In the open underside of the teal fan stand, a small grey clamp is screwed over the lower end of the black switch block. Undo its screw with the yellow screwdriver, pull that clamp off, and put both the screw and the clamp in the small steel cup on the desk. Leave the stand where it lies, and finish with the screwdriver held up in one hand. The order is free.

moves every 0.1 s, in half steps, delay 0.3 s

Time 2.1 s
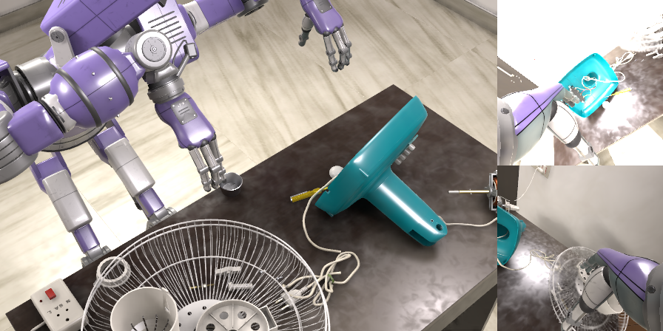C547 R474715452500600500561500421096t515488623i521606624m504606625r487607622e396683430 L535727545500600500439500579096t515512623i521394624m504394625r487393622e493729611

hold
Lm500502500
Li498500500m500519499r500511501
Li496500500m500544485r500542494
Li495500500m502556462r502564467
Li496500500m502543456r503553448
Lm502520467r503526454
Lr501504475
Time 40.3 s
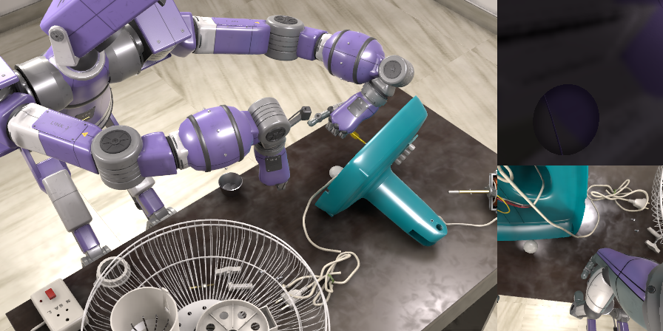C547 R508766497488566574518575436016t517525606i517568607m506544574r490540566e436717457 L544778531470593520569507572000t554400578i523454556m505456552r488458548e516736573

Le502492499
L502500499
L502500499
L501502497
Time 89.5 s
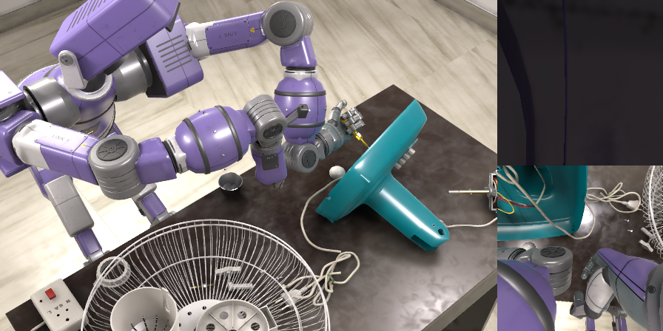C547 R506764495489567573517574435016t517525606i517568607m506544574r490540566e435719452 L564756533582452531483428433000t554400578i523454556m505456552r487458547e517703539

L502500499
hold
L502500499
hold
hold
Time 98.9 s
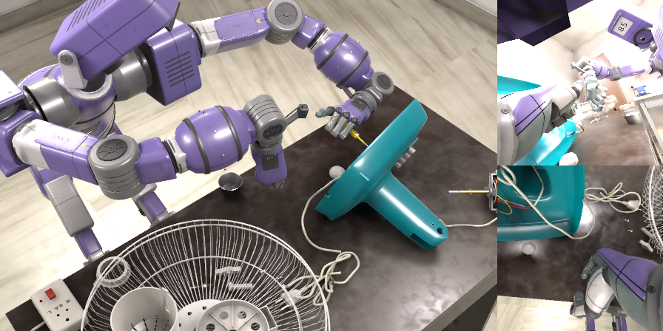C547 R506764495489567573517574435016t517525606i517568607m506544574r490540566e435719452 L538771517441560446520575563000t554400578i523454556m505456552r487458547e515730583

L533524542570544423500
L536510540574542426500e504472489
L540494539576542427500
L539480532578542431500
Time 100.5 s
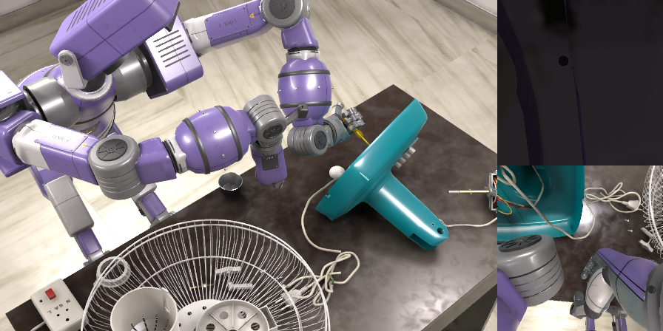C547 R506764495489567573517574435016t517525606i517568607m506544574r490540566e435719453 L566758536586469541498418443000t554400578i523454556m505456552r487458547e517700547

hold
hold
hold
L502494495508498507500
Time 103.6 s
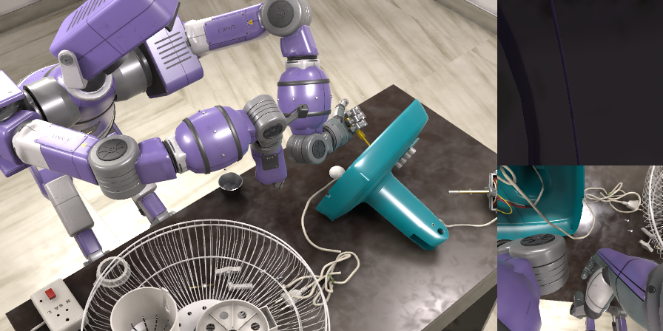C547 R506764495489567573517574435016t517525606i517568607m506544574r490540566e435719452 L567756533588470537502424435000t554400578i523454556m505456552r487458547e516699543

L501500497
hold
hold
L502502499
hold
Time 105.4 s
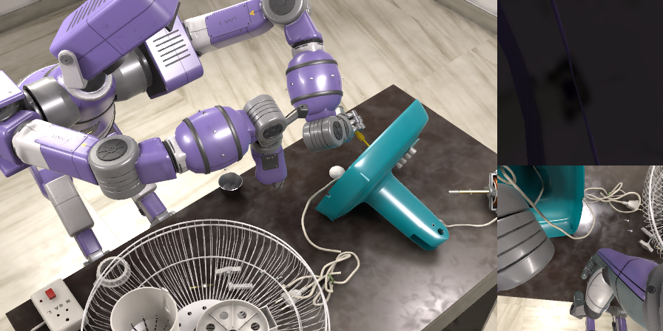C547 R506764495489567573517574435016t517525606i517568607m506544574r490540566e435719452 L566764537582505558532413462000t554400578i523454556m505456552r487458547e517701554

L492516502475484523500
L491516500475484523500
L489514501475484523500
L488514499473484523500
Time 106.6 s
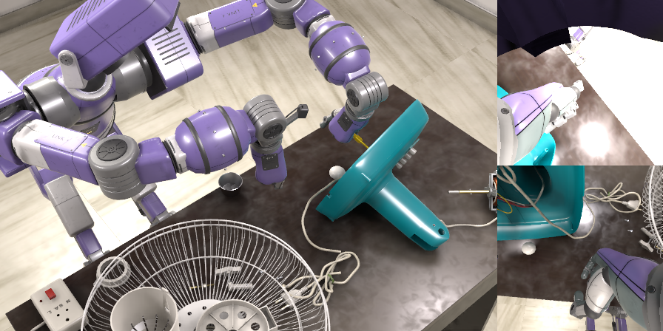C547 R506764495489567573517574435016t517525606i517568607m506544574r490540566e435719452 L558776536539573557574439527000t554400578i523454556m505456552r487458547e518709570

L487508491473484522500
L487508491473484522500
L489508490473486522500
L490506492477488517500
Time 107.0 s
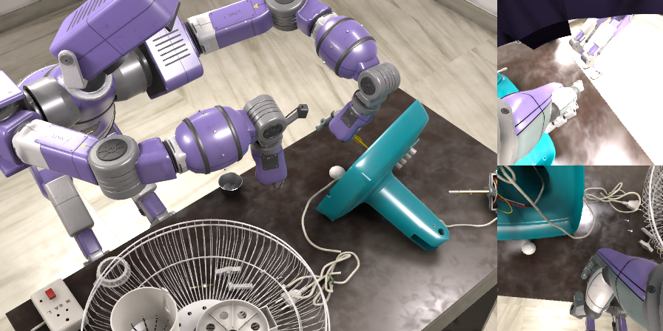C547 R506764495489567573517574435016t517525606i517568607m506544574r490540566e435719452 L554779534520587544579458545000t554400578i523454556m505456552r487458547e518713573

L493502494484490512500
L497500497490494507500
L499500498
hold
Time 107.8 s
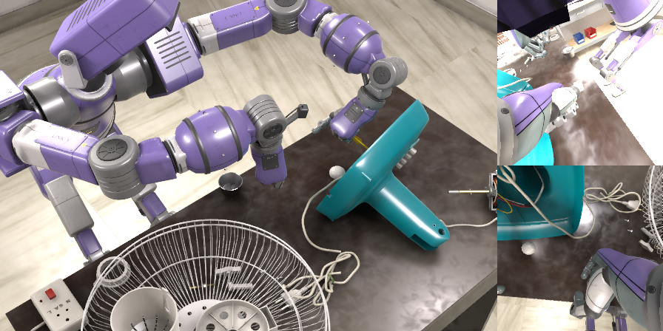C547 R506764495489567573517574435016t517525606i517568607m506544574r490540566e435719452 L551781531501596527578482560000t554400578i523454556m505456552r487458548e517717575

L488500488479484521500
L487498486476482524500
L487496486476484524500
L489494485476484524500
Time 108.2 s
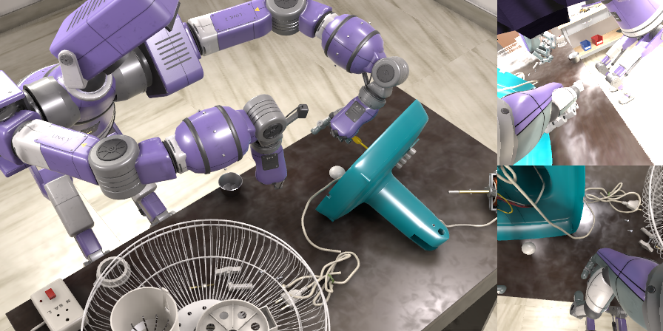C547 R506764495489567573517574435016t517525606i517568607m506544574r490540566e435719452 L548781529489598517574497567000t554400578i523454556m505456552r487458548e518719576

L489492485477482526500
L489492485479482525500
L491492485478482523500
L492490484476480524500
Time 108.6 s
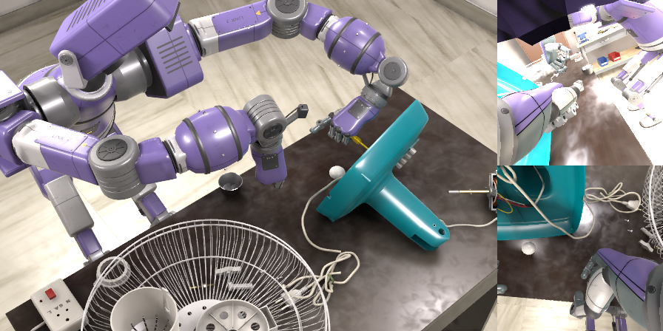C547 R506764495489567573517574435016t517525606i517568607m506544574r490540566e435719452 L544780525467594496563525574000t554400578i523454556m505456552r487458548e518722577

L491488486476480524500
L492488488478482523500
L494488487477482522500
L496488486475482523500
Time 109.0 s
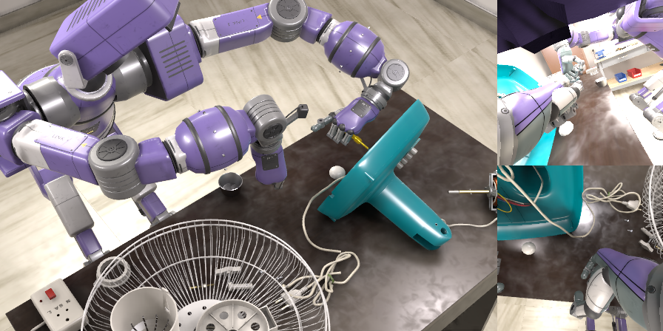C547 R506764495489567573517574435016t517525606i517568607m506544574r490540566e435719452 L542777521453585476546547575000t554400578i523454556m505456552r487458548e518725578

L496486486476482524500
L497486488476482524500
L497486488476482524500
L499484489477482522500
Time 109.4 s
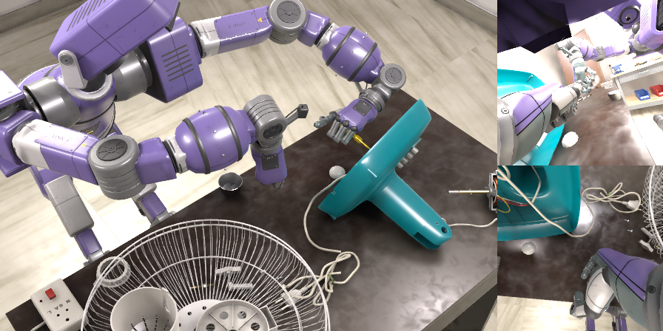C547 R506764495489567573517574435016t517525606i517568607m506544574r490540566e435719452 L540774517444572459530563571000t554400578i523454556m505456552r487458548e517728579

L499484489477480522500
L499484489478480523500
L502484490478482523500
L503484492482486519500
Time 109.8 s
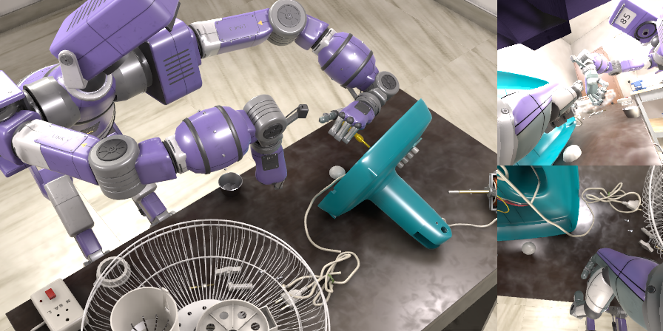C547 R506764495489567573517574435016t517525606i517568607m506544574r490540566e435719452 L540770514439554441509578562000t554400578i523454556m505456552r487458547e516730581

L501488493490488516500
L500492496495492509500
hold
hold
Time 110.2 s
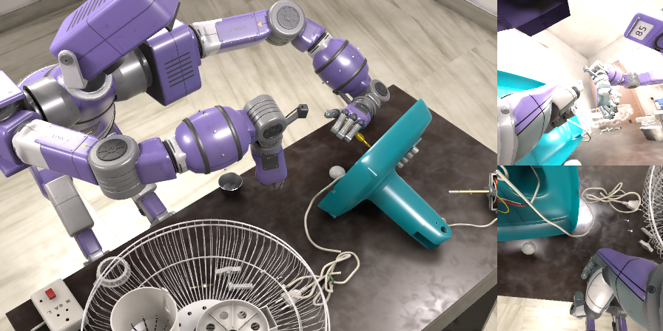C547 R506764495489567573517574435016t517525606i517568607m506544574r490540566e435719452 L540766511440536429490585552000t554400578i523454556m505456552r487458547e515732583

L501500502
hold
L500506504506506493500
L498512510512514483500
L497514512515518480500e506500489
L497514512515518480500
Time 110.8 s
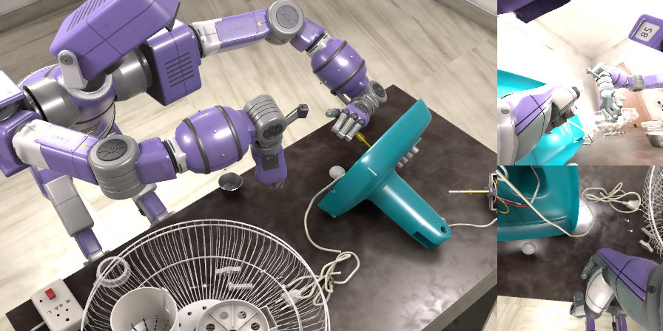C547 R506764495489567573517574435016t517525606i517568607m506544574r490540566e435719452 L540767512439538430492585553000t554400578i523454556m505456552r487458547e516732583

L499514512517516479500
L501510511516514482500
L497504508510510489500
L494498505
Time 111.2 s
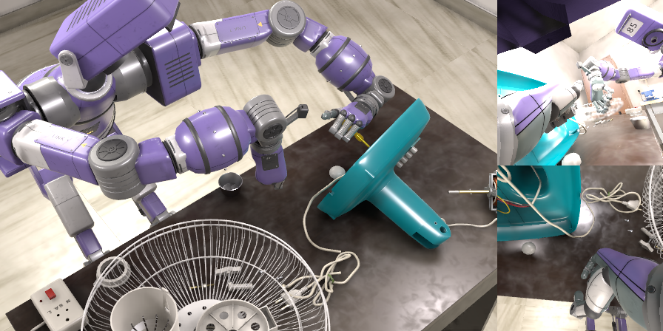C547 R506764495489567573517574435016t517525606i517568607m506544574r490540566e435719452 L539770515438552441510579560000t554400578i523454556m505456552r487458547e517731581

L491496509503502497500
L492500512506504493500
L497510517519514478500
L504520522536528463500
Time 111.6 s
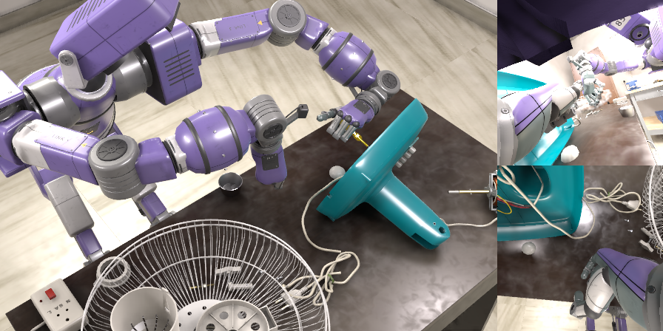C547 R506764495489567573517574435016t517525606i517568607m506544574r490540566e435719452 L539771516439560449519574564000t554400578i523454556m505456552r487458547e516730582

L512526532552538445500
L520528539564544433500
L531522543572546427500
L536510540573546429500e501462484
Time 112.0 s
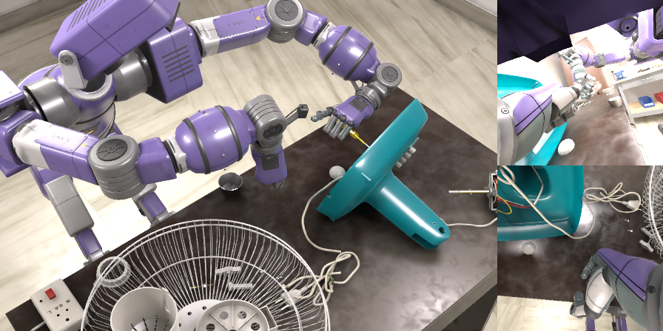C547 R506764495489567573517574435016t517525606i517568607m506544574r490540566e435719452 L539775522447579470542555572000t554400578i523454556m505456552r487458547e516726581

L539496537575546430500
L539484532578546431500
L539470526578546431500
L538464520579546433500e504456452
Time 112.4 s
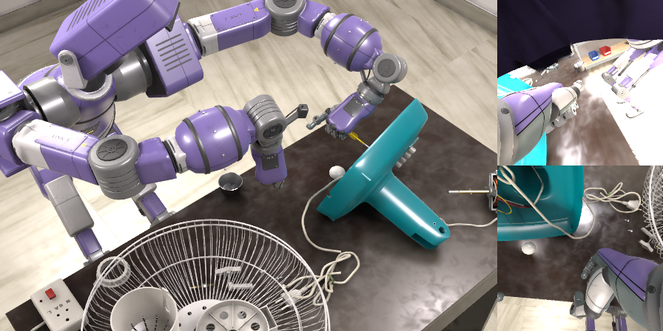C547 R506764495489567573517574435016t517525606i517568607m506544574r490540566e435719453 L547779533495596528577486562000t554400578i523454556m505456552r487458547e517718577

L534460511577546433500
L529458502576548432500e500450429
L524454491576550432500e493436404
L522454485574548435500e488444389
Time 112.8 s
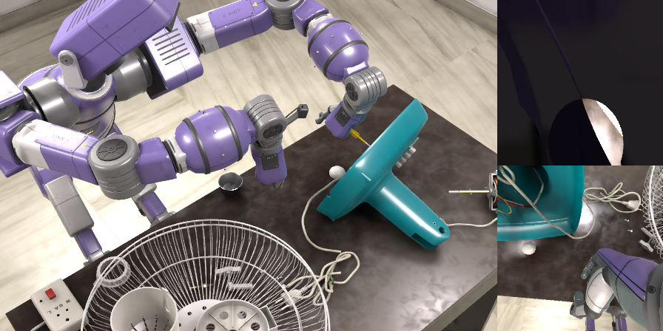C547 R506764496489567573517574435016t517525606i517568607m506544574r490540566e435719453 L559770540558547567561421502000t554400578i523454556m505456552r487458547e518708568

L516460482564544444500e491474405
L510468480553538453500e498502428
L505478482541528465500e500510447
L502486486528518476500
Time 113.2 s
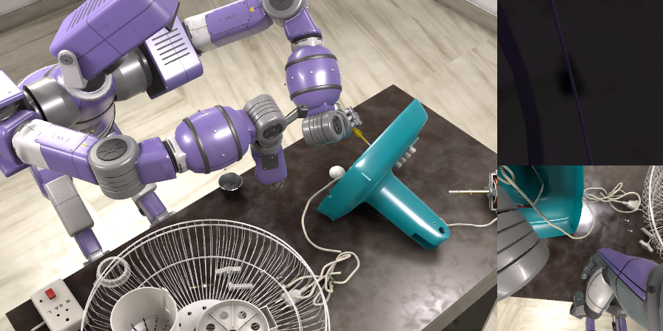C547 R506764495489567573517574435016t517525606i517568607m506544574r490540566e435719453 L565758537585485551516416448000t554400578i523454556m505456552r487458547e516698547

L498494492515510489500
L499498498
L498500501502500499500
L500500500
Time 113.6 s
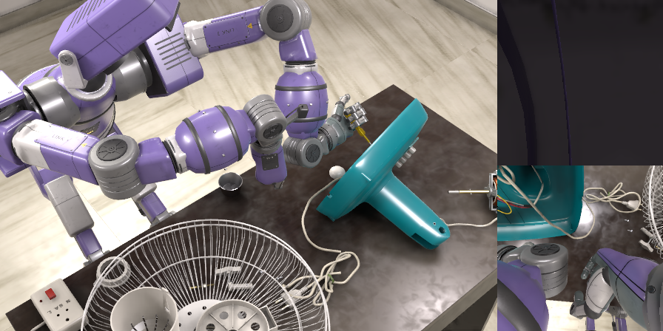C547 R506764495489567573517574435016t517525606i517568607m506544574r490540566e435719452 L566753533585454526486433428000t554400578i523454556m505456552r487458547e516700539

hold
L500502500
L494508501497500493500
L487514501495500485500
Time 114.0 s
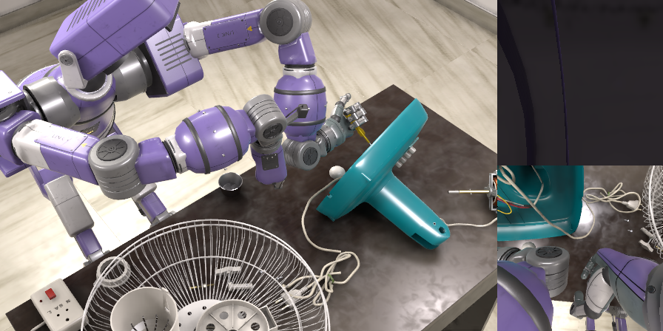C547 R506764495489567573517574435016t517525606i517568607m506544574r490540566e435719452 L566753533585453526486433427000t554400578i523454556m505456552r487458547e516700539

L491512500497500488500
hold
L502502499
L502502499
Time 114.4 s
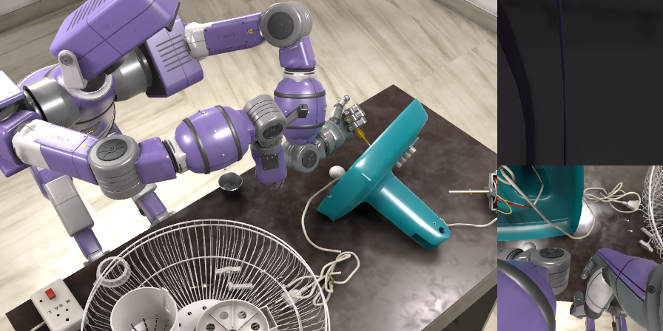C547 R506764495489567573517574435016t517525606i517568607m506544574r490540566e435719452 L564755533581448527481433428000t554400578i523454556m505456552r487458547e517703537

hold
L502500499
hold
hold
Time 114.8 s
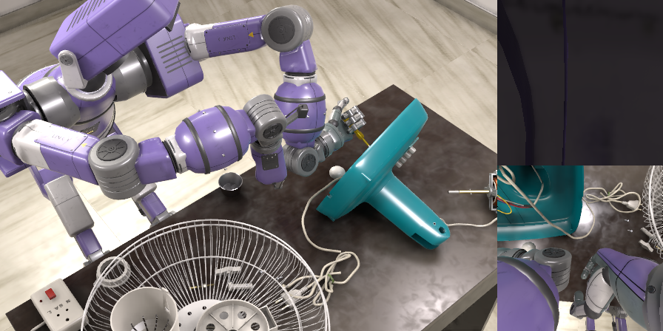C547 R506764496489567573517574435016t517525606i517568607m506544574r490540566e435719452 L565755533581448527481433428000t554400578i523454556m505456552r487458547e517703536

L502500499
hold
hold
L501500497
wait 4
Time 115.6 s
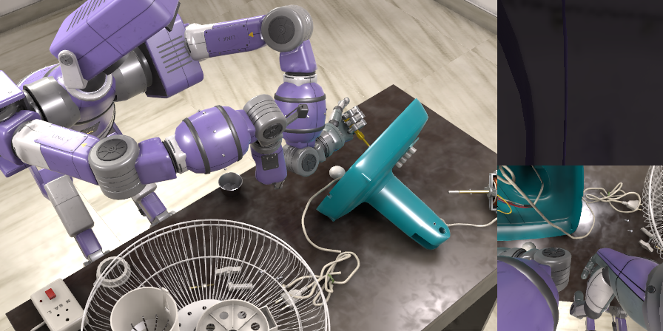C547 R506764495489567573517574435016t517525606i517568607m506544574r490540566e435719452 L565755532581448527481433428000t554400578i523454556m505456552r487458547e517703536

L501500502
hold
hold
L500498500
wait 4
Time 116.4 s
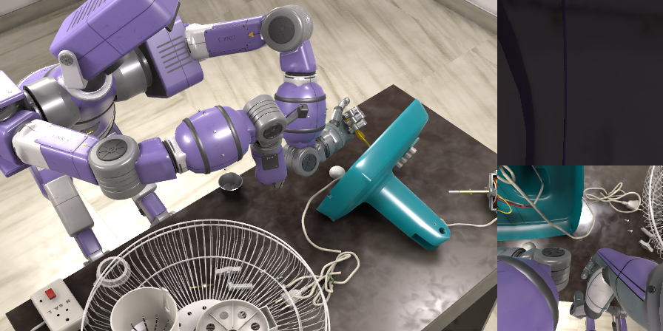C547 R506764495489567573517574435016t517525606i517568607m506544574r490540566e435719452 L565754532581448527481433428000t554400578i523454556m505456552r487458547e517703536

L502500499
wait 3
L502500499
hold
L501502497
hold
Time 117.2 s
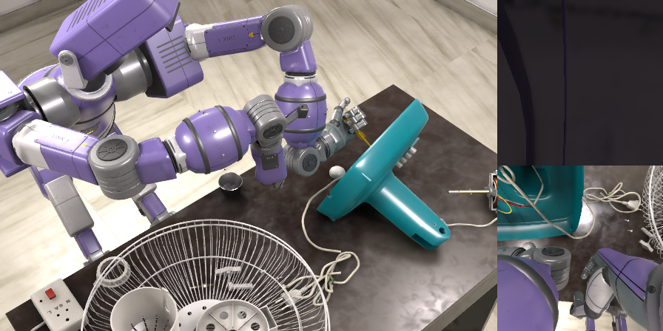C547 R506764495489567573517574435016t517525606i517568607m506544574r490540566e435719452 L566755532581448527481433428000t554400578i523454556m505456552r487458547e517703536

hold
hold
L502504504492494506500
L503510507483488517500
L503516512472484526500
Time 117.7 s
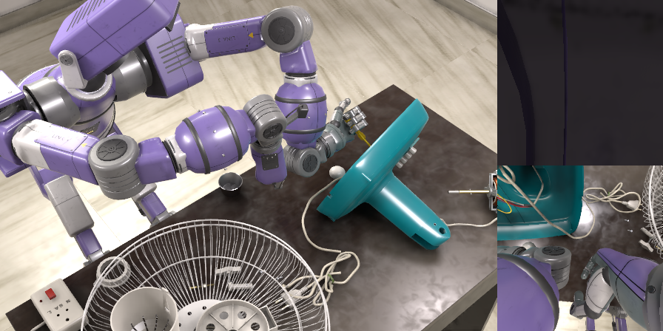C547 R506764496489567573517574435016t517525606i517568607m506544574r490540566e435719452 L566755532581448527481433428000t554400578i523454556m505456552r487458547e517703536

L501518513465480534500
L499520512462476537500
L496522511461474540500
L493522510463476539500
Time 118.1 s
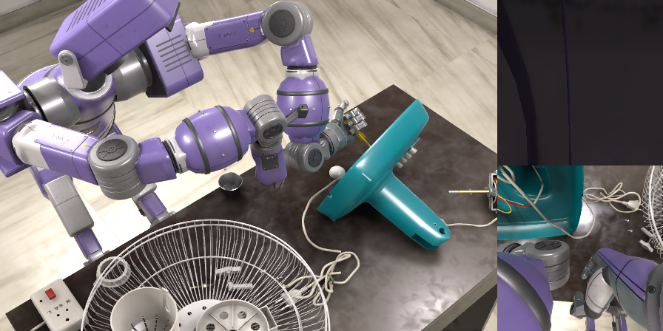C547 R506764495489567573517574435016t517525606i517568607m506544574r490540566e435719452 L566758534584465541497421438000t554400578i523454556m505456552r487458547e517701544

L493522508463476539500
L491522504460476538500
L487524501459476539500
L485524500458476537500
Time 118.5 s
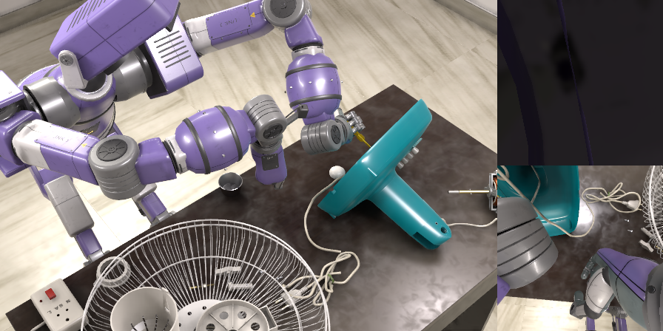C547 R506764495489567573517574435016t517525606i517568607m506544574r490540566e435719452 L565764537579503561531412465000t554400578i523454556m505456552r487458547e517702554

L485524500459476535500
L486524498459476535500
L484524494459476535500
L481522491457476535500
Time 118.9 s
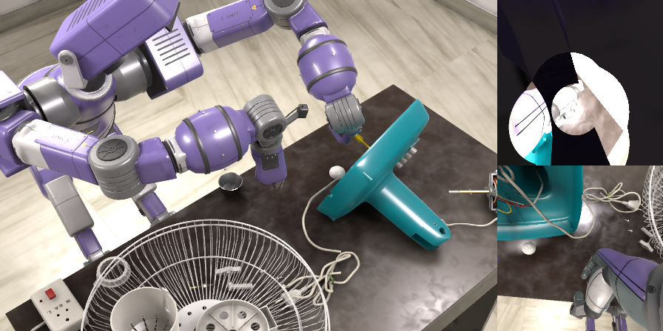C547 R506764495490567573517574435016t517525606i517568607m506544574r490540566e435719452 L561771538561543566558419499000t554400578i523454556m505456552r487458547e518705564

L480520490455478536500
L481518487456478534500
L481516487456476534500
L482512484456478534500
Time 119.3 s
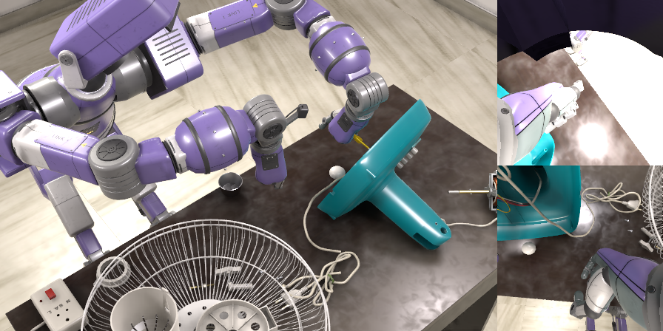C547 R506764495489567573517574435016t517525606i517568607m506544574r490540566e435719452 L556777536535575557574441532000t554400578i523454556m505456552r487458547e518711571

L481508482457478535500
L480504481455476536500
L482500480458476537500
L482496480459476539500
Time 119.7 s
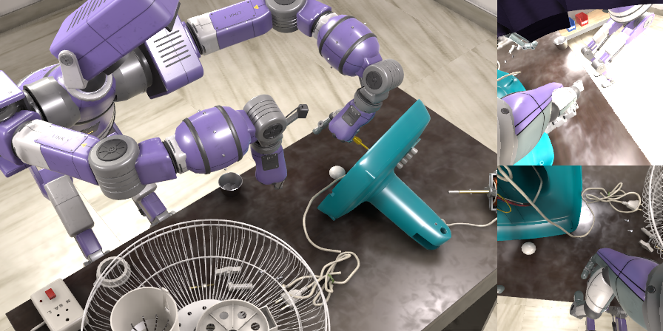C547 R506764495490567573517574435016t517525606i517568607m506544574r490540566e435719452 L550781531501596529577480561000t554400578i523454556m505456552r487458548e517717576

L483490477460476538500
L485486476459474539500
L485484478460474538500
L488484479460474538500
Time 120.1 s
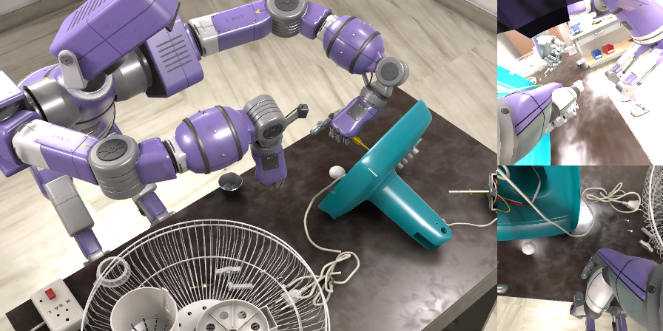C547 R506764495490567573517574435016t517525606i517568607m506544574r490540566e435719452 L545781525471596498565521573000t554400578i523454556m505456552r487458548e518722577

L490480478460474538500
L492478477461472540500
L493476479461470540500
L497474479460470538500
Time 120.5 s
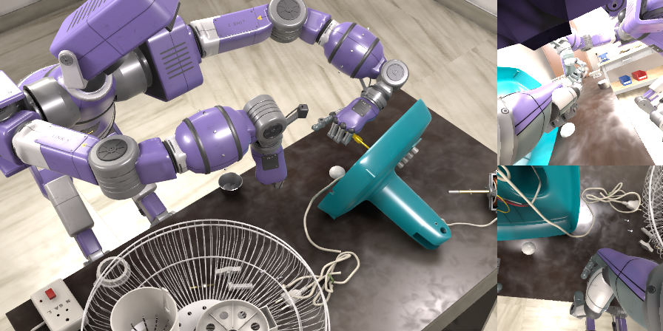C547 R506764495489567573517574435016t517525606i517568607m506544574r490540566e435719452 L542776519449579466540557572000t554400578i523454556m505456552r487458547e517727578

L500474480462472537500
L502476486471476533500
L504480489480482524500
L502488495489490514500
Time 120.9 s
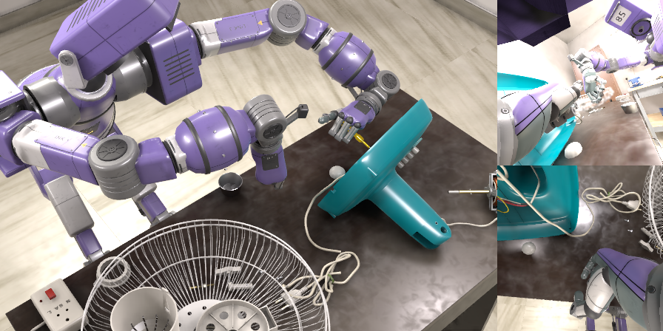C547 R506764495489567573517574435016t517525606i517568607m506544574r490540566e435719452 L540770513441549436506582557000t554400578i523454556m505456552r487458547e516731581

hold
hold
hold
L497508503507504490500
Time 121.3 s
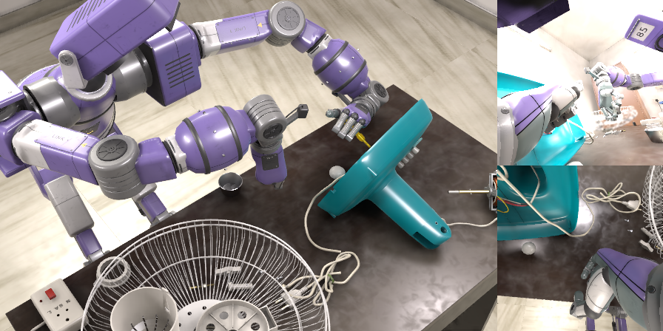C547 R506764495489567573517574435016t517525606i517568607m506544574r490540566e435719452 L541766512441535428491587549000t554400578i523454556m505456552r487458547e516732583

L497514508513512481500
L498514510516514477500e501498497
L498512510517514479500
L499512512518514481500
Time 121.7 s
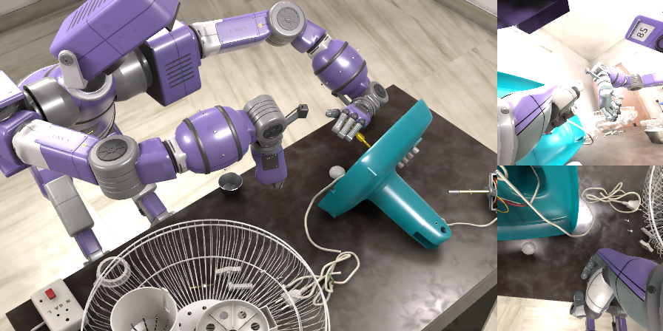C547 R506764495489567573517574435016t517525606i517568607m506544574r490540566e435719452 L540768513440542432499585553000t554400578i523454556m505456552r487458547e516732582

L500510509516514482500
L497504508510508489500
L493498508505504496500
L491496509503502497500
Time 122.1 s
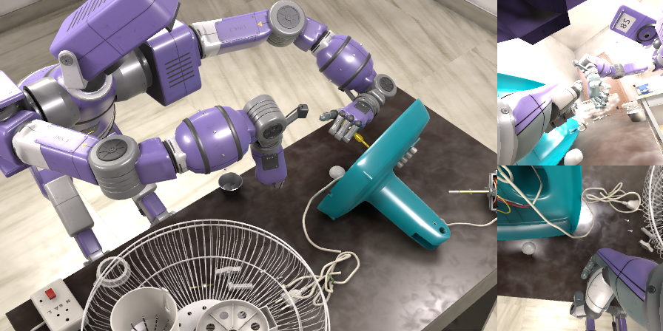C547 R506764495489567573517574435016t517525606i517568607m506544574r490540566e435719452 L540771515441559444518577562000t554400578i523454556m505456552r487458548e517731581

L492500510506504493500
L497510517519514480500
L505522524536526463500
L514528531554538444500
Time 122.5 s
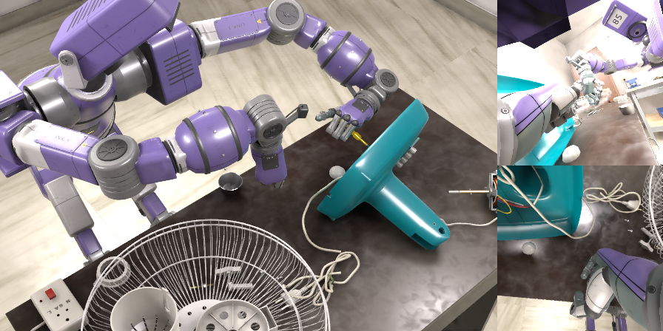C547 R506764495489567573517574435016t517525606i517568607m506544574r490540566e435719452 L538771517442563448523573564000t554400578i523454556m505456552r487458547e515730584

L523530540565546430500
L531522543572548423500
L535512543575546424500e502468490
L539496537576544427500
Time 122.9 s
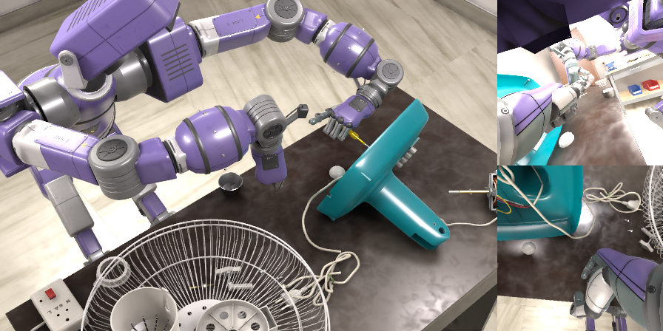C547 R506764495489567573517574435016t517525606i517568607m506544574r490540566e435719452 L541777524458589481555541573000t554400578i523454556m505456552r487458547e516725581

L539482532578544431500
L538468524581544432500
L535462519579544433500e508458450
L534458511580546430500
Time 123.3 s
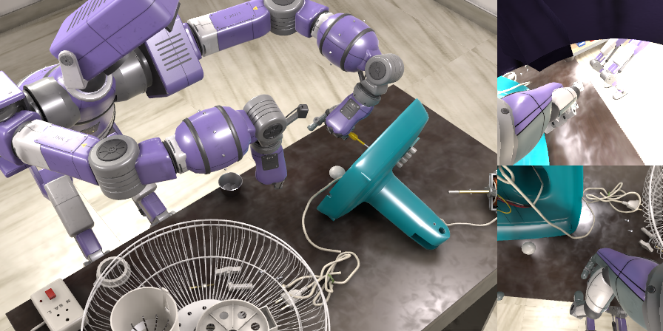C547 R506764496489567573517574435016t517525606i517568607m506544574r490540566e435719452 L552778536522587544579458544000t554400578i523454556m505456552r487458547e517717577

L529458502577546429500e503448426
L525456493576546427500e495430403
L519458489570546428500
L511466486560540435500
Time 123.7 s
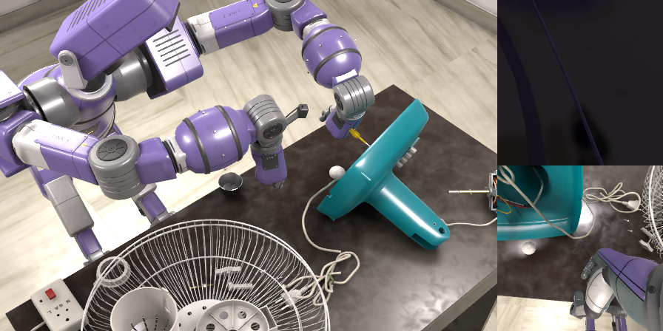C547 R506764496489567573517574435016t517525606i517568607m506544574r490540566e435719453 L562767540572528564549414484000t554400578i523454556m505456552r487458547e518707565

L507474481554534444500
L501482482539524460500
L499488487527516472500
L497494495513508485500
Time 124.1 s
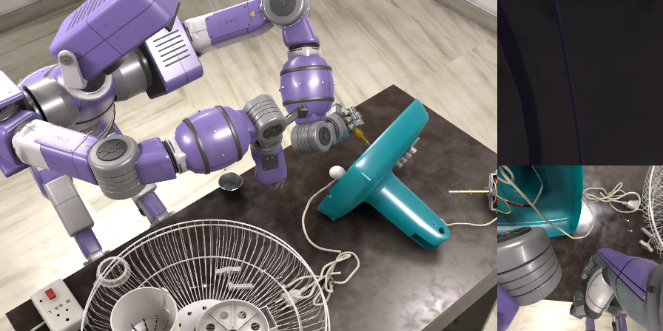C547 R506764496489567573517574435016t517525606i517568607m506544574r490540566e435719453 L566758536586470542500419441000t554400578i523454556m505456552r487458547e517701545

L499498498505504496500
hold
hold
L502500499500494509500
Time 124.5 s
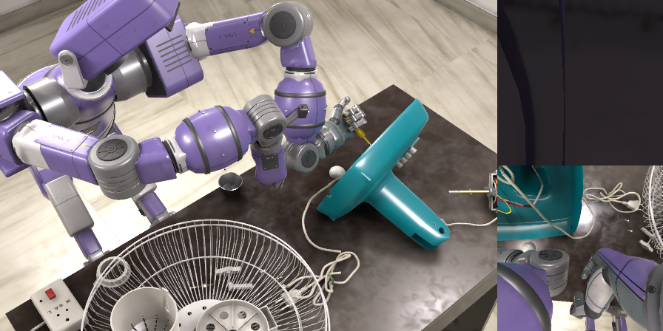C547 R506764495489567573517574435016t517525606i517568607m506544574r490540566e435719452 L565754533582449526480432430000t554400578i523454556m505456552r487458547e517703539

L501498497500490515500
L502496495499488518500
L502496495499488518500
L503498497
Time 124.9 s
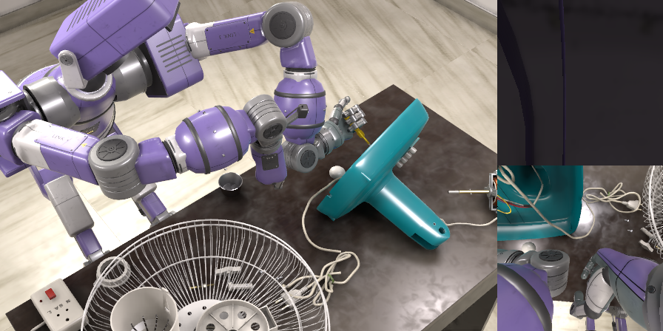C547 R506764495489567573517574435016t517525606i517568607m506544574r490540566e435719452 L566754533584452528484431429000t554400578i523454556m505456552r487458547e517702540

hold
hold
hold
L499502498
